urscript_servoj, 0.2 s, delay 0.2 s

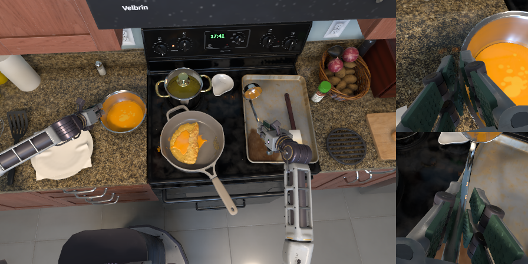R joints 78 99 -70 92 -66 54 -18, 574 -643 155, 72 21 -66, 16 -98 -14, 14. L joints 94 36 -90 97 -120 60 77, 721 47 106, 67 -23 -71, 0 -95 30, 8. Torso joints 274. Camera 148 -328 1179, 38 -4 -92, -7 -100 2
servoj([1.3615, 1.7330, -1.2193, 1.5991, -1.1520, 0.9453, -0.3217]) # right
rq_move(222) # right
servoj([1.6339, 0.6245, -1.5649, 1.6942, -2.0997, 1.0533, 1.3409]) # left
rq_move(236) # left
set_torso([0.274])

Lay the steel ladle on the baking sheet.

servoj([1.3206, 1.5998, -1.2499, 1.5092, -1.5154, 0.8238, -0.0631]) # right
rq_move(254) # right
servoj([1.6316, 0.5319, -1.5683, 1.4434, -2.0290, 0.9819, 1.1862]) # left
rq_move(255) # left
set_torso([0.272])
